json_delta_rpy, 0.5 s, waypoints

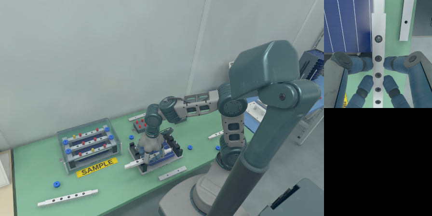R 344 127 120, 0 1 -100, -68 73 1, 26, tips 0 -22 157, 23 0 157, 0 23 157, -22 0 157. Base. Camera -150 453 921, 62 -45 -64, -52 -85 10

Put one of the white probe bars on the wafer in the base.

{"arm": {"position": {"x": 12.7, "y": -86.3, "z": -31.1}, "rotation": {"roll": -0.5, "pitch": 0.3, "yaw": 0.8}, "grip": 0.07, "thumb": {"thumb_x": 0.0, "thumb_y": 7.7, "thumb_z": -3.1}, "index": {"index_x": -12.6, "index_y": 0.0, "index_z": -5.3}, "middle": {"middle_x": 0.0, "middle_y": -11.6, "middle_z": -5.1}, "ring": {"ring_x": 11.4, "ring_y": 0.0, "ring_z": -4.9}}}
